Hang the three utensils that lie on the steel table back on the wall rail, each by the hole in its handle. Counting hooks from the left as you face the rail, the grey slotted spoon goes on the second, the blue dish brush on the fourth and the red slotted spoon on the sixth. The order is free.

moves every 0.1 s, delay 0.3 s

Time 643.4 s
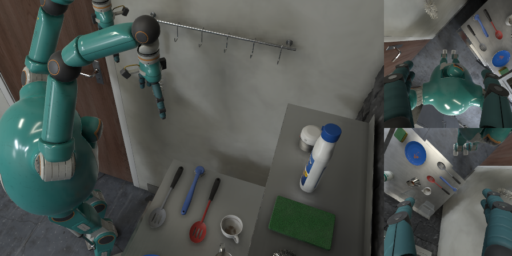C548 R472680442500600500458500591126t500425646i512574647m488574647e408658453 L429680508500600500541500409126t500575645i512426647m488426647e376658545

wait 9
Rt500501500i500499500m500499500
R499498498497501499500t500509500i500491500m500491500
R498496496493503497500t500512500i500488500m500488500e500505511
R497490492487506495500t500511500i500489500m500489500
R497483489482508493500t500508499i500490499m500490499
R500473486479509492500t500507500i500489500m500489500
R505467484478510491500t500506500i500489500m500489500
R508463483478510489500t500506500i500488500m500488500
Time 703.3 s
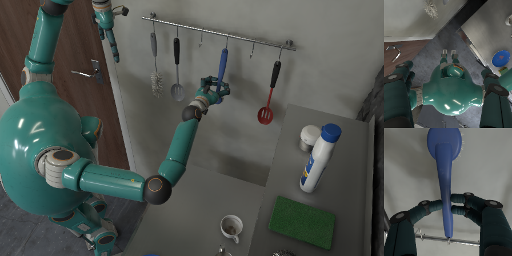C548 R529726517547505588412503547011t500483630i512511631m488512630e474737397 L430680508500600500541500409126t500575645i512426647m488426647e376658545

hold
hold
hold
R500500500
Rt500505497i500496498m500497499
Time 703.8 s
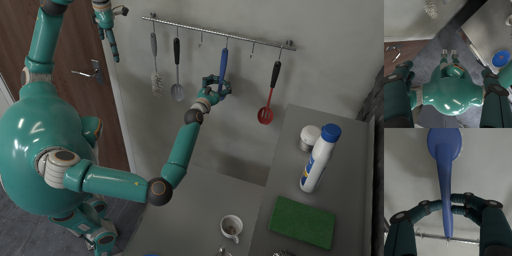C548 R530727519547496588412503547011t500483630i512511631m488512630e474745401 L429680508500600500541500409126t500575645i512426647m488426647e376658545

Rt500499500i500499500m500499500
Rt500498500i500501500m500502500
Rt500497500i500503500m500503500
Rt500496500i500504500m500505500
Rt500493500i500510499m500509500
Rt500487500i500516499m500516500
Rt500486503i500519502m500518503
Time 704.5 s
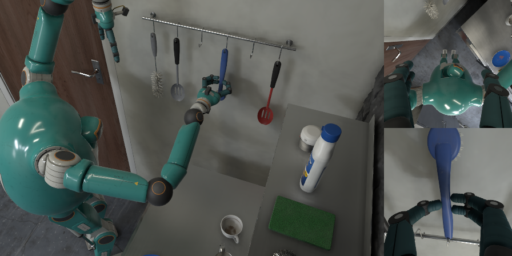C548 R530727519547497588412503547016t500480630i512513632m488514630e474745401 L429680508500600500541500409126t500575645i512426647m488426647e376658545

hold
Rt500495502
Ri500503501m500503501
hold
hold
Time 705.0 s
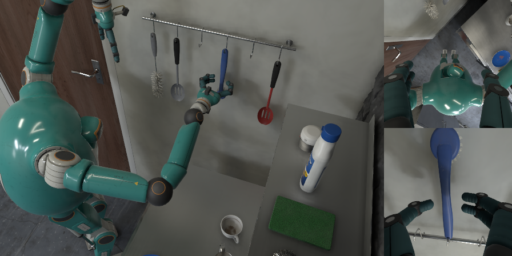C548 R530727519547497588412503547050t500465633i512533633m488533633e474745401 L429680508500600500541500409126t500575645i512426647m488426647e376658545

hold
R499500498
R497500495
R494501487
R489501476e494503475
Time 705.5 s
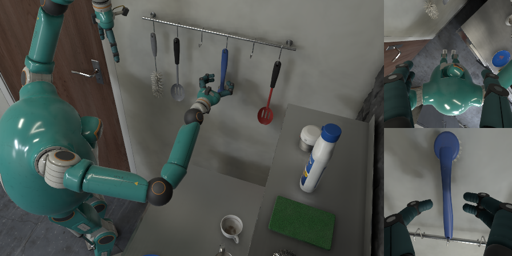C548 R530727519547497588412503547053t500464633i512535634m488534634e474745401 L429680508500600500541500409126t500575645i512426647m488426647e376658545

R485500467501500500500e490502465
R481500461
R481499461
R482501464e483503465
R488501475
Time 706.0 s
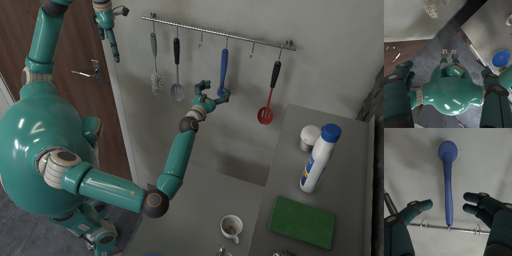C548 R526727510547497588412503547053t500464633i512535634m488534634e471746391 L430680508500600500541500409126t500575645i512426647m488426647e376658545

R495501489
hold
hold
hold
R500500500
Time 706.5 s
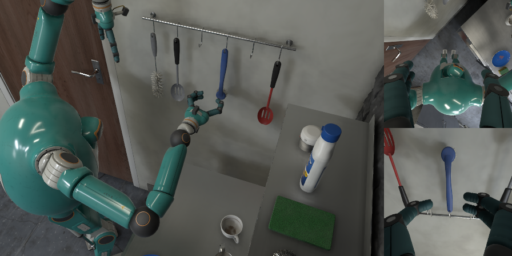C548 R518727494547496588412503547053t500464633i512535634m488534634e464747375 L429680508500600500541500409126t500575645i512426647m488426647e376658545

hold
hold
hold
hold
hold
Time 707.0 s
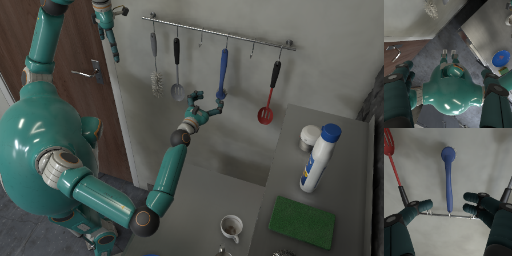C548 R518727494547496588412503547053t500464633i512535634m488534634e464747375 L429680508500600500541500409126t500575645i512426647m488426647e376658545

hold
hold
hold
hold
hold
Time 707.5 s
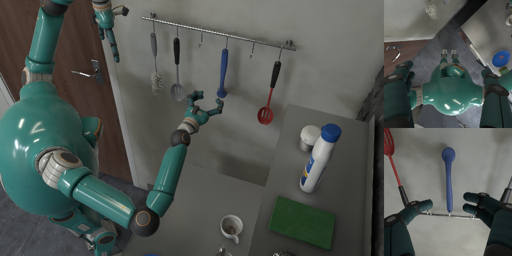C548 R518727494547496588412503547053t500464633i512535634m488534634e464747375 L429680508500600500541500409126t500575645i512426647m488426647e376658545

hold
hold
hold
hold
hold
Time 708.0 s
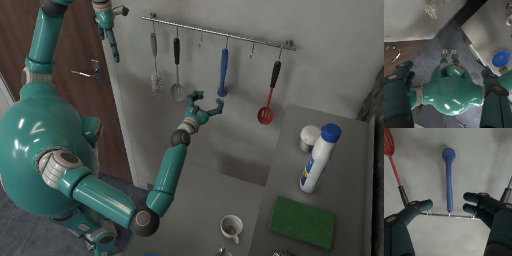C548 R518727494547496588412503547053t500464633i512535634m488534634e464747375 L429680508500600500541500409126t500575645i512426647m488426647e376658545

hold
hold
hold
hold
hold
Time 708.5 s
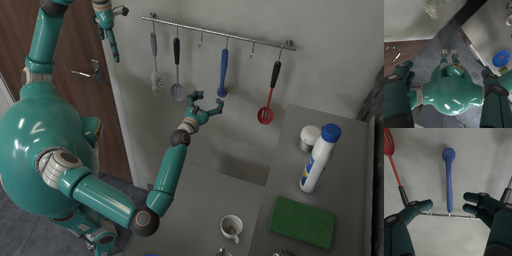C548 R518727494547496588412503547053t500464633i512535634m488534634e464747375 L429680508500600500541500409126t500575645i512426647m488426647e376658545

hold
hold
hold
hold
hold
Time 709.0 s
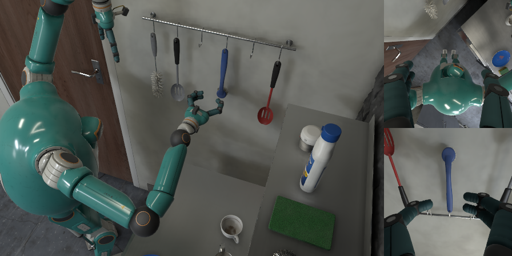C548 R518727494547496588412503547053t500464633i512535634m488534634e464747375 L429680508500600500541500409126t500575645i512426647m488426647e376658545

hold
hold
hold
hold
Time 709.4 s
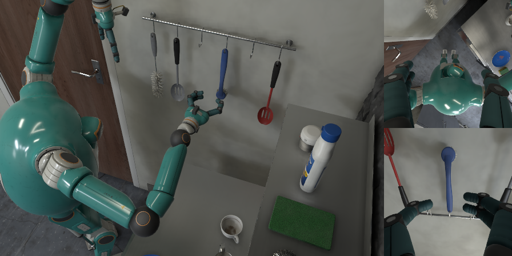C548 R518727494547496588412503547053t500464633i512535634m488534634e464747375 L429680508500600500541500409126t500575645i512426647m488426647e376658545

hold
hold
hold
hold
hold
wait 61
done
